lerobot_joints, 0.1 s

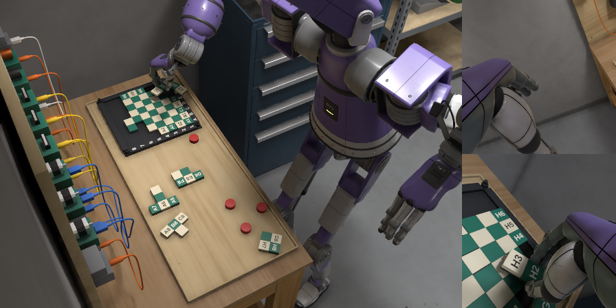R joints 97 105 -118 126 30 -74 121, 247 -520 64, 1 -1 -100, 20 -98 2, 23, tips 15 28 124, 23 65 125, 6 66 125, -10 42 56. L joints 84 108 -26 124 106 -85 24, 302 385 433, 0 0 -100, -100 0 0, 96, tips 15 12 123, 21 -106 124, 4 -106 125, -13 -107 122. Torso joints 497. Base. Camera 914 570 1260, -42 -47 -77, -76 65 2
{"right_j1.pos": 97.0, "right_j2.pos": 105.2, "right_j3.pos": -117.8, "right_j4.pos": 125.9, "right_j5.pos": 29.6, "right_j6.pos": -73.5, "right_j7.pos": 120.8, "right_grip.pos": 24, "right_thumb_x.pos": 14.8, "right_thumb_y.pos": 27.8, "right_thumb_z.pos": 124.1, "right_index_x.pos": 23.3, "right_index_y.pos": 65.4, "right_index_z.pos": 125.1, "right_middle_x.pos": 6.2, "right_middle_y.pos": 65.5, "right_middle_z.pos": 125.2, "right_ring_x.pos": -9.8, "right_ring_y.pos": 42.4, "right_ring_z.pos": 55.8, "left_j1.pos": 83.6, "left_j2.pos": 108.3, "left_j3.pos": -26.3, "left_j4.pos": 123.7, "left_j5.pos": 105.9, "left_j6.pos": -85.3, "left_j7.pos": 24.4, "left_grip.pos": 100, "left_thumb_x.pos": 15.0, "left_thumb_y.pos": 12.0, "left_thumb_z.pos": 123.1, "left_index_x.pos": 21.1, "left_index_y.pos": -105.7, "left_index_z.pos": 124.2, "left_middle_x.pos": 4.0, "left_middle_y.pos": -106.2, "left_middle_z.pos": 125.3, "left_ring_x.pos": -12.5, "left_ring_y.pos": -106.9, "left_ring_z.pos": 121.5, "t1.pos": 496.9, "forward.pos": 0.0, "left.pos": 0.0, "turn_left.pos": 0.0}

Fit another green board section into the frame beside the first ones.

{"right_j1.pos": 98.2, "right_j2.pos": 101.7, "right_j3.pos": -117.0, "right_j4.pos": 118.7, "right_j5.pos": 37.7, "right_j6.pos": -78.4, "right_j7.pos": 128.3, "right_grip.pos": 8, "right_thumb_x.pos": 14.9, "right_thumb_y.pos": 41.8, "right_thumb_z.pos": 120.1, "right_index_x.pos": 22.5, "right_index_y.pos": 58.6, "right_index_z.pos": 123.2, "right_middle_x.pos": 5.9, "right_middle_y.pos": 58.6, "right_middle_z.pos": 122.9, "right_ring_x.pos": -9.8, "right_ring_y.pos": 43.2, "right_ring_z.pos": 55.9, "left_j1.pos": 83.6, "left_j2.pos": 108.3, "left_j3.pos": -26.3, "left_j4.pos": 123.7, "left_j5.pos": 105.9, "left_j6.pos": -85.3, "left_j7.pos": 24.4, "left_grip.pos": 100, "left_thumb_x.pos": 15.0, "left_thumb_y.pos": 12.0, "left_thumb_z.pos": 123.1, "left_index_x.pos": 21.1, "left_index_y.pos": -105.7, "left_index_z.pos": 124.2, "left_middle_x.pos": 4.0, "left_middle_y.pos": -106.2, "left_middle_z.pos": 125.3, "left_ring_x.pos": -12.6, "left_ring_y.pos": -106.9, "left_ring_z.pos": 121.5, "t1.pos": 496.9, "forward.pos": 0.0, "left.pos": 0.0, "turn_left.pos": 0.0}
